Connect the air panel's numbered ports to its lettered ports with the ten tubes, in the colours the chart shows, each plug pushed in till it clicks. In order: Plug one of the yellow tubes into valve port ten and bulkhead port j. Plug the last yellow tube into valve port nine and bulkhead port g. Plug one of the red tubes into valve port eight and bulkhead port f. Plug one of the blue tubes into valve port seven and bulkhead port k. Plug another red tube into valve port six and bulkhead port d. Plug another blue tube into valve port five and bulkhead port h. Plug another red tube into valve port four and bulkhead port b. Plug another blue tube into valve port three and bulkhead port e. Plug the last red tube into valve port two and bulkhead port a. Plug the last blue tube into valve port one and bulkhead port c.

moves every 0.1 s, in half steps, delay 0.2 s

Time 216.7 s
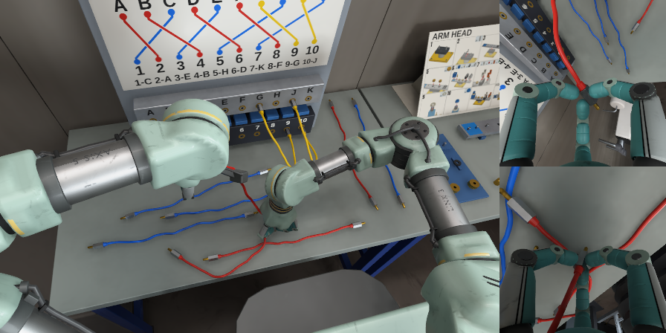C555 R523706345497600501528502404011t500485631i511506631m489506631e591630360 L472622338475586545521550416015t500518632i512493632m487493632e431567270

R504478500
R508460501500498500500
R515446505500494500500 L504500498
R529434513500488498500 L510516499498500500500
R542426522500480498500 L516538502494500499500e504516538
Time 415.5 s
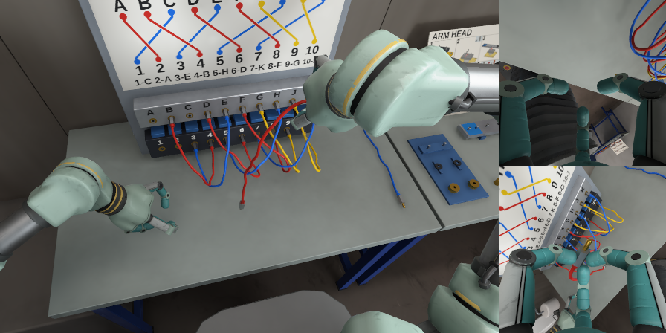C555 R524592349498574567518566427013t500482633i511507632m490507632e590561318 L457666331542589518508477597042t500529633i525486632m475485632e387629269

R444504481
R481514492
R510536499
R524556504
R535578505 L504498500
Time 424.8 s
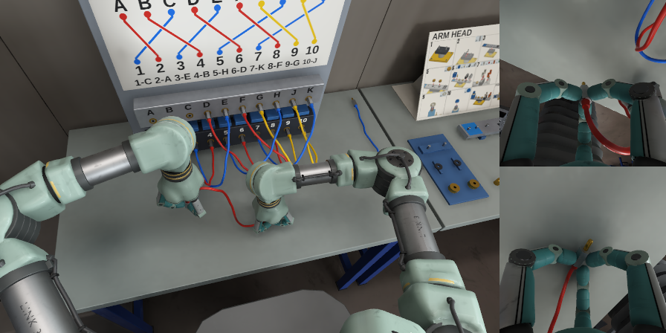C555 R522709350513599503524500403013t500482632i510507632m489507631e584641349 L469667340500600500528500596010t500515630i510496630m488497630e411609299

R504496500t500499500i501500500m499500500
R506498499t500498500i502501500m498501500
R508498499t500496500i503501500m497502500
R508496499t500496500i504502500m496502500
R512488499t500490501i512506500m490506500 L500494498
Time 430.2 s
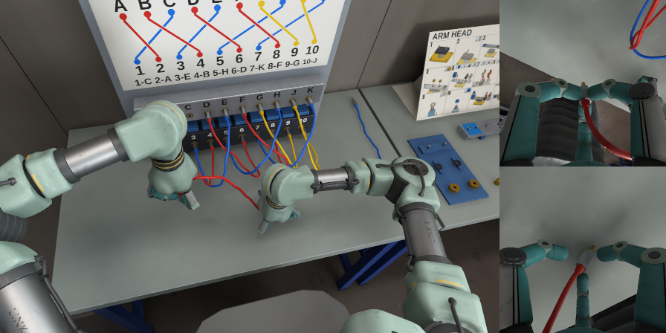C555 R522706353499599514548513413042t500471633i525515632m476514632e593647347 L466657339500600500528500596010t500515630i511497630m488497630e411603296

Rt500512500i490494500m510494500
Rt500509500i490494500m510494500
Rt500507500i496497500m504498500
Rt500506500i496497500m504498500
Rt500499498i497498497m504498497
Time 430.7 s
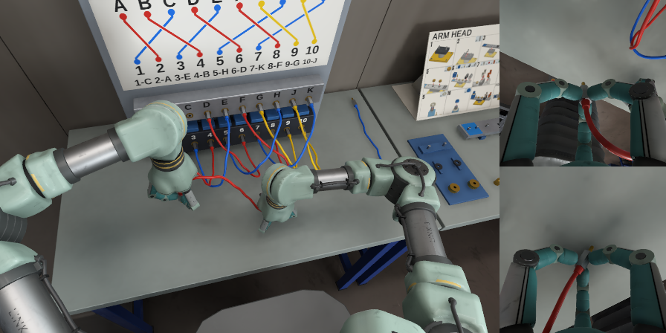C555 R522706353499599514548513413014t500486633i513508633m487507633e593647347 L466657339500600500528500596010t500515630i511497630m488497630e411603296

Rt500503494i489493491m511493491
Rt500508491i483490485m517490485
Rt500508493i487492490m514492489
R502492498t500506496i490495493m510495493
R502482496m510495494
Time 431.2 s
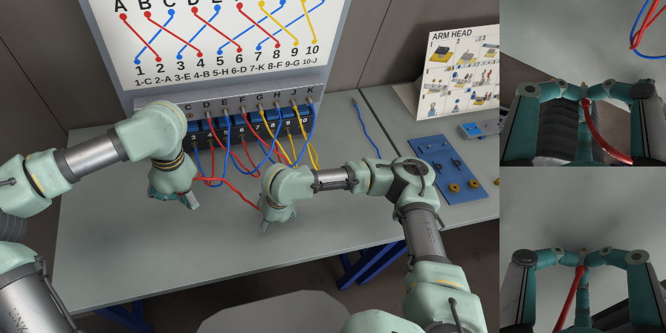C555 R522706353499599514548513413010t500486630i511506630m490506630e593647347 L466657339500600500528500596010t500515630i511497630m488497630e411603296

R498464498502498500500 L498500498504500500500
R492442499504496500500 L492506503510498499500
R480422502510490501500 L479520510522492500500
R462406504518484504500 L462538518536486501500
R444396507529476505500 L446554525550482501500
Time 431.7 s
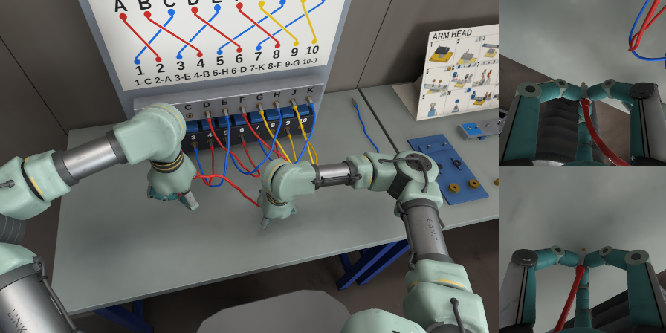C555 R521698353498599516550515415010t500486630i510506631m489506631e592640348 L465659341500600506527495596010t500515630i511497630m488497630e409605295

R429388511537470507500 L435564532562480502500
R423386511541466504500e440442508 L433568535568480499500i493504495m508507493
R423390513543468504500e438448504 L435568534568480497500t500491495i491505494m510507492
R427396511540470502500i491494493m509494493e442454502 L439564534564482496500t500490493i489506492m512508490
R431402511540472502500 L443560534560484494500t500489493i489506491m512509489
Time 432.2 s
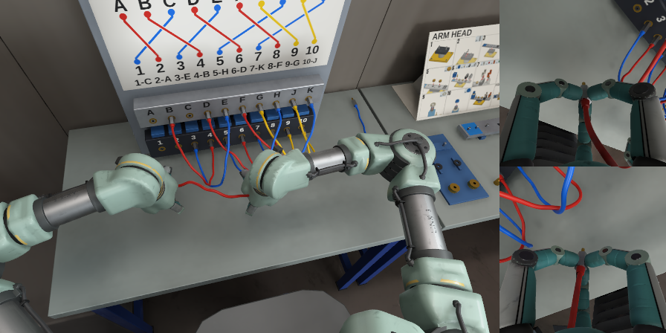C555 R507676356489592537564535432010t500486630i510506631m490506631e584628350 L453671348496590543514458590010t500515630i511497630m488497630e397619287

R437408514538474500500 L447556537560486494500
R439412516538476500500 L453552539558486494500
R444418523538476498500 L460546544558488492500
R447426531540478496500 L467540551558490492500
R454436545540478496500t500507496i490494492m510493493 L474536563557490490500
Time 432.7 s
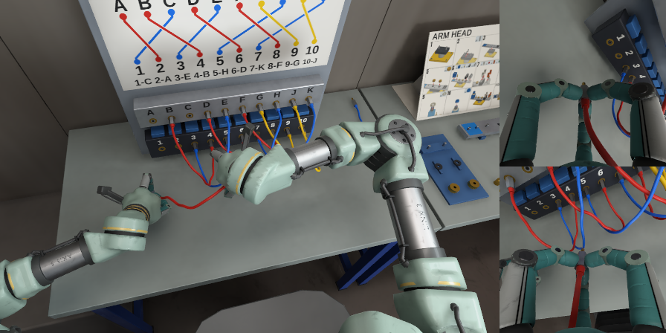C555 R492655360478577559575552460009t500486630i510506631m490506630e571617349 L440684357492563578502422563009t500515630i511497630m488497630e389643272

R460448562540480496500t500506497i491494493m509493494e478546504 L481532572559492490500
R471462577540480494500t500507496i490493492m510493493 L494528581557494490500
R484474588540482494500t500508495i488492490m511492491 L510524585555494491500
R502482580534486495500t500510493i487492488m513491489 L534520583545496492500
R522488560524490498500t500511493i486491487m514491488 L559516573531498493500
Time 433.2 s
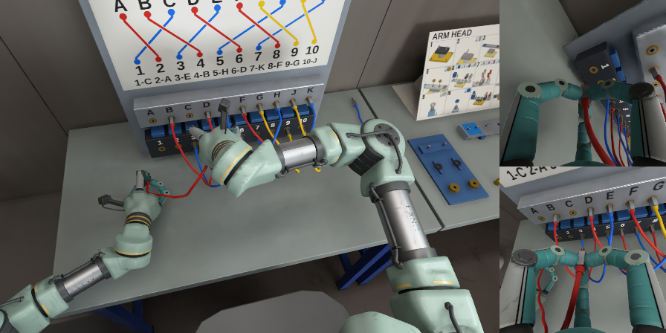C555 R481643373470558576582556489009t500485631i510505631m490505631e565620349 L435690373489525596492403524009t500515630i511497630m488497630e392662266

R534492537 L574510561518498496500
R538494518t500507496i490493492m510493493 L579504551
R533496507502498502500t500506496i491494492m508493493 L568500542t500493495i492504494m508507493
R522496502 L552500535t500494496i493503495m507506494
L533500525
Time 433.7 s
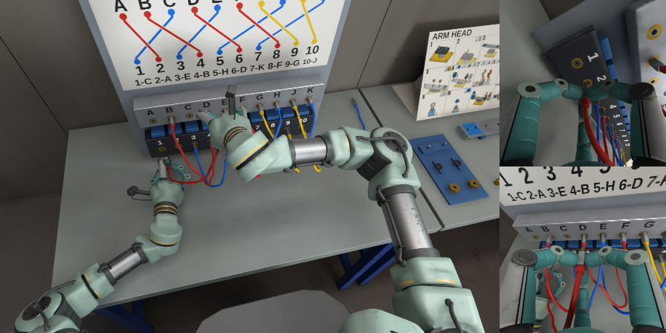C555 R486641385466548581583556502009t500485631i510505631m490505631e572627350 L448693388488507599488401506009t500515630i511497630m488497630e406677277

R504498498 L520498518
L511498509
hold
hold
hold
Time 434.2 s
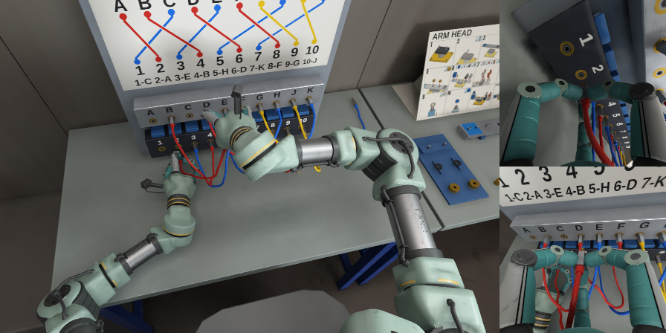C555 R488641386466547581583556502010t500485631i510505631m489504631e575628350 L453694394488507599488401506010t500515630i511497630m488497630e413680284

L499498508500494502500
L498500518500490502500
L497502526500486504500
L495502527500488502500
L496502522500492502500
Rt500507496i492493493 L496500518
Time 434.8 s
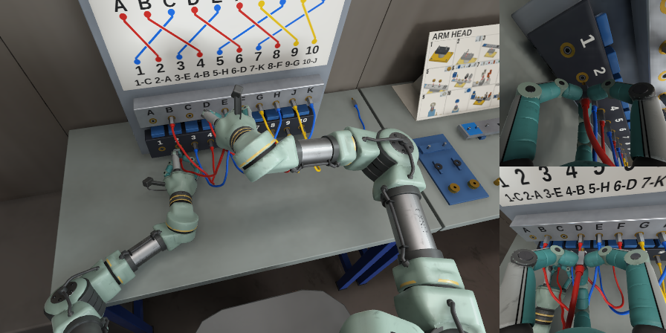C555 R488641386466547581583556502010t500485631i510505631m489504631e575628350 L453694397482507598489401505010t500515630i511497630m488497630e418681287

R502496496 L496500516
L496500516
L496500518t500492495i492504494m509507493
L496500522t500491494i490505492m511508491
L496498522t500489494i488506491m513509490
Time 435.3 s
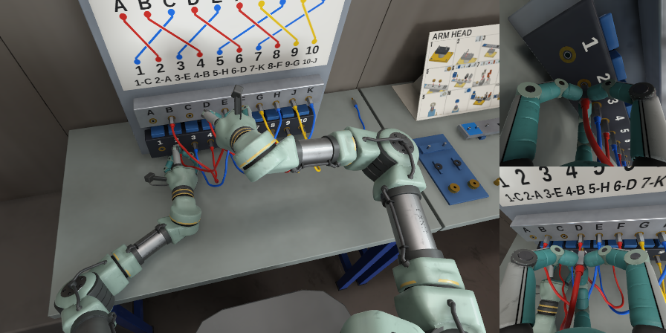C555 R488641385466547581583556502010t500485631i511505631m489504631e575628350 L452695401480507598490401505010t500515630i511497630m488497630e420681289

L496498522t500489493
hold
L497498514
Lt500491495i485506490m516505489
hold
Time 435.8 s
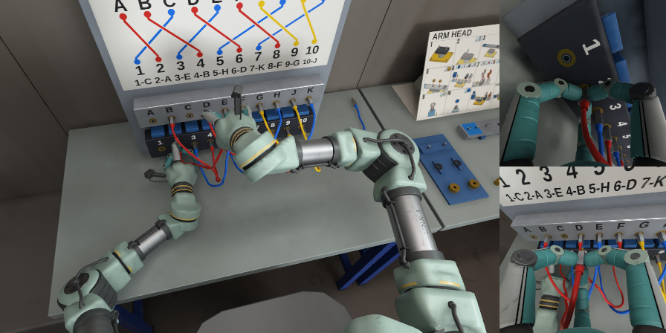C555 R488641385466547581583556502009t500485631i511504631m489504631e575628350 L451695404480507598490401505010t500515629i511496629m488497630e421680291

hold
Rm507493494 L500498500
L501498490
L501498488
hold
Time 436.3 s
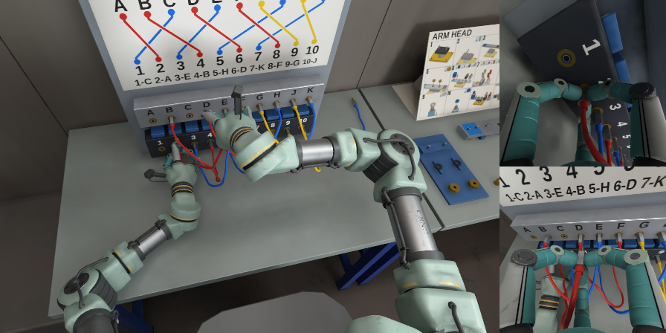C555 R488641385466547581583556502009t500485631i510504631m489504631e575628350 L451695403480507598490401505009t500515630i511496630m489496630e421680291

hold
L503496492
Lt500491493i485506487m515507487
Lt500493495i489505491m512505491
L501498494t500498498i496502497m504502497
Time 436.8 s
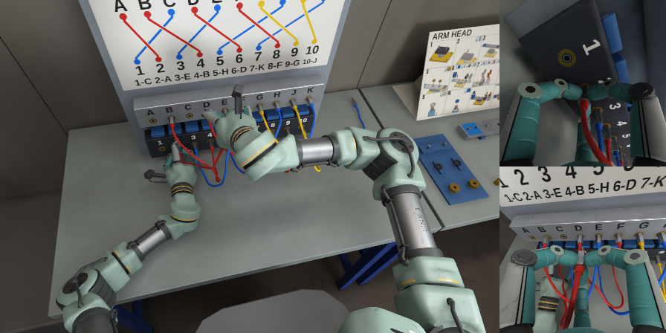C555 R488641386466547581583556502010t500485631i510504631m489504631e575628350 L451695403480507598490401505009t500515630i511496631m489496631e420680290

L502498496t500501500i501500500m499500500
Lt500502500i502499500m498499500
L502498498t500504500i503498500m498498500
Lt500504500i504498500m497498500
L500498498t500512501i512492501m488491500
L501496488t500510502i511492501m489492501e496496500
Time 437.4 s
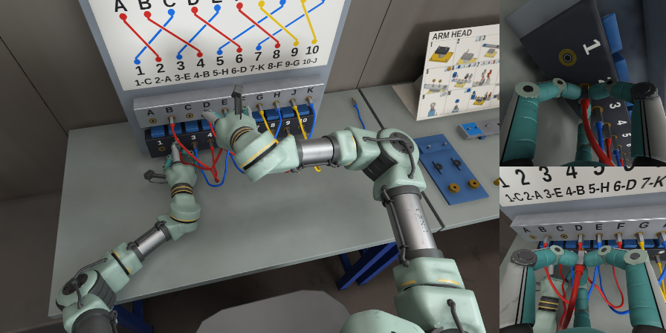C555 R488641385466547581583556502010t500485631i510504631m489504631e575628350 L451695403480507598490401505016t500519630i513495631m486494631e420680290

L501496472t500508502i509493501m491493501
R500496496 L495496448
R493496495 L483496425i502498501
R473494495502500500500 L463488403494500499500
R449494493506500501500 L449480390485500495500
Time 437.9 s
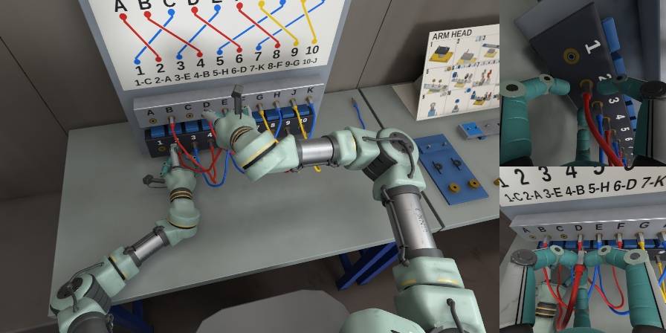C555 R488641386466547581583556502010t500485631i510504631m489504631e575628350 L450695397480507598490401505041t500529633i524487632m475486632e418680287

R419492490508500501500 L444466379473500493500e408454424
R396492488510500503500 L444454373463500491500
R380490487512500503500t500508495m507492493 L443444371455498492500
R374490488512500503500t500509494i490494492m509491492 L442440373451496495500
R376492488514500503500t500511493i489493490m511490490 L436440378450494499500
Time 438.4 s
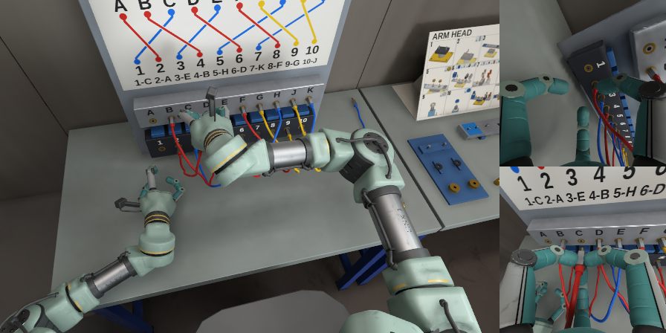C555 R472640384466543583582557505010t500485631i510504631m489504631e563628349 L439690372481524595485404522041t500529633i525486633m475486632e401675271

R384498489515500505500t500513492i483492487m518492486 L427438384452494503500
R403516495519500506500 L417438389452492505500
R426538503521500506500t500513492 L413440394450492505500
R457566512525500508500t500513492i483491486m518491486 L414444400452492505500
R480584520529498507500 L423448409458492504500
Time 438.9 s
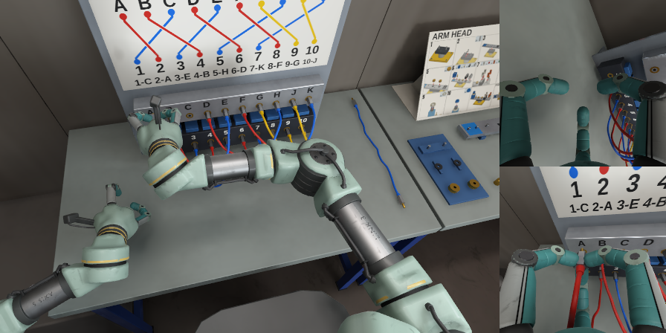C555 R446640383465533588581558511009t500486631i510505631m489505631e538628342 L423678345476556579483417554041t500529633i525486633m475486632e385654255

R494588523529498507500 L441458427470494505500
R496578520527498505500t500509495i487494491m513493491 L459470450480496504500
R496560518521500506500t500508495i489494492m512494492 L477482472
R498544516515500505500
R499526512508500503500t500508495m512494492
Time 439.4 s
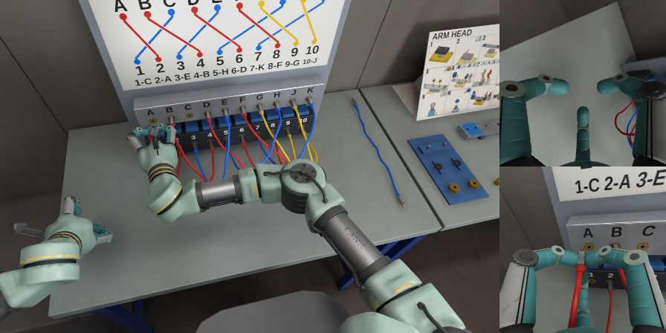C555 R441658387464513592578558523009t500486632i510505632m490505632e533641339 L408670328472573562483433572041t500529633i525486633m475486632e379637241

R503516510506498501500t500508496i489495493m511494493
hold
R504500502t500507496
hold
Ri490495493m511494493
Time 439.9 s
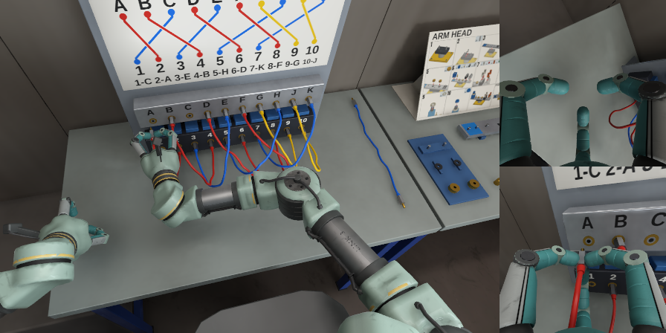C555 R440663390463506593577558527009t500486632i510505632m490506632e532646337 L407670328471574561482433572041t500529633i525486633m475486632e379636239

hold
Rm510494493
Ri491495493
L504496500
R506496497t500506496i491495494m510494494
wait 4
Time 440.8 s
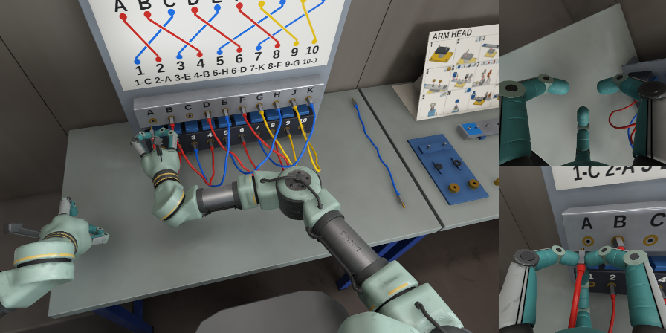C555 R440663390463506593577558527009t500486632i510505632m490506632e532646337 L408670328471574561482433572041t500529633i525486633m475486632e379636239

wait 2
R503498510502508500500
R502498520502514500500
R498498526502516500500
R498498524502512500500
R500498522500508500500
R502496518
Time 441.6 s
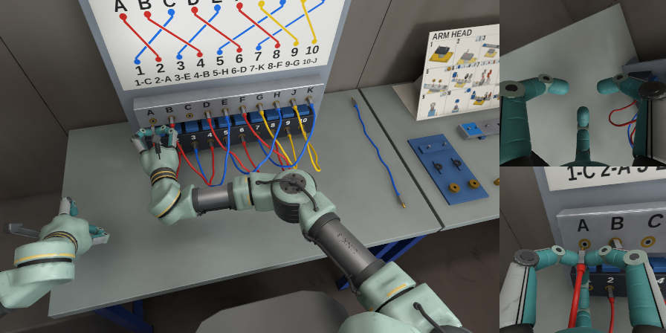C555 R440663393469506595579558523009t500486632i510505632m490506633e528646335 L408670328471574561482433572041t500529633i525486633m475486632e379636239

R500496518
R498496516
R498496518
R498496522t500508495i489495492m511494492
R498496522t500509495i488494492m512493491
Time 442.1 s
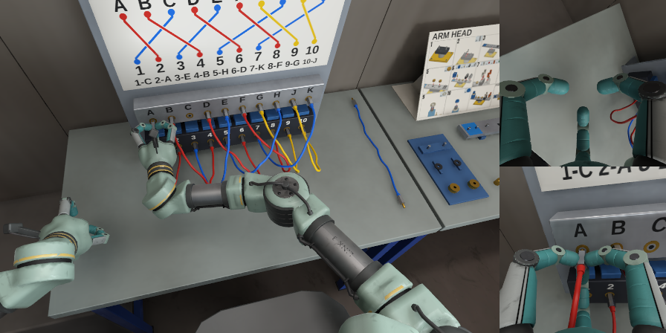C555 R440663398472506596579557520009t500486632i510505632m490506633e525646333 L408670328471574561482433572041t500529633i525486633m475486632e379636240

R498498524t500509495i487493491m513492491
Rt500510494i486492489m515492489 L502498502
R501498514i485492489m515491489
hold
Ri485491489
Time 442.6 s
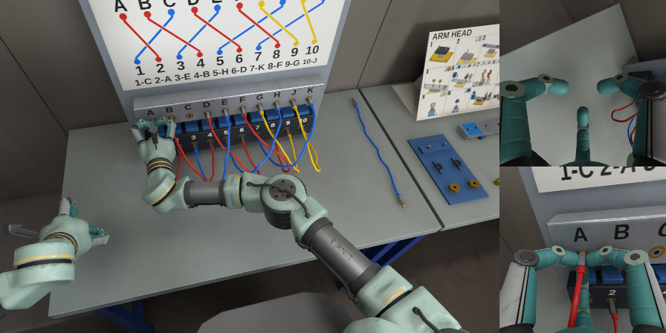C555 R439663400472506596579557520009t500487631i510506632m490506632e523645332 L408670327471574561482433572041t500529633i525486633m475486632e379636240

hold
R501498510
R502498500
R505496489
R505496487
hold
Rt500509494i487493489m513493490
Rt500510494i486493489m514492490
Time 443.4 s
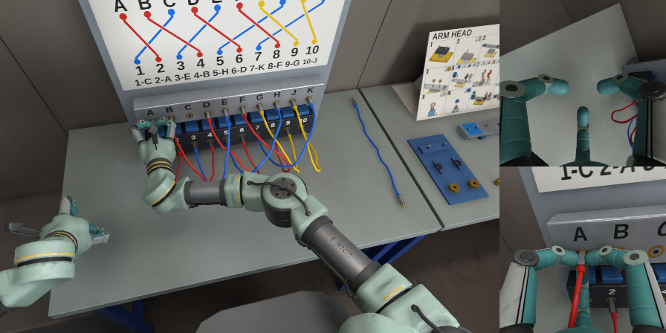C555 R439663400472506596580557520009t500486632i510506633m490506632e524645333 L407670328471574561482433572041t500529633i525486633m475486632e379636240

Rt500509494m513492490
Rt500507496i490495493m510494493
R501496494t500502499i496498498m504498498
Rt500499500i501500500m499500500
R502496496t500498500i502501500m498501500
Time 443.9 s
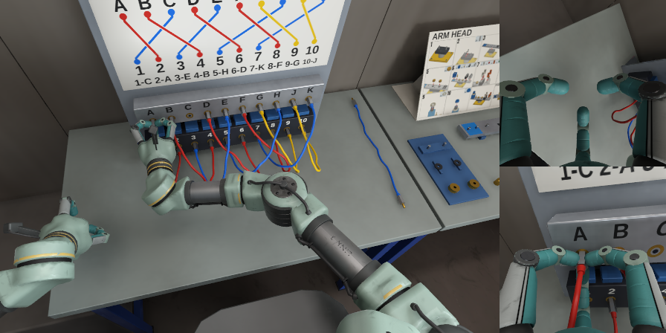C555 R439663400472506596579557520009t500486632i510506633m490506633e524645333 L408670328471574561482433572041t500529633i525486633m475486632e379636239

R502496500t500497499i503502499m497501499
R502496500t500496499i503502499m497502499
R504494496t500488500i512507499m489506499
R508494483t500488502i512507500m488507500
R517490470 L508496499498500500500
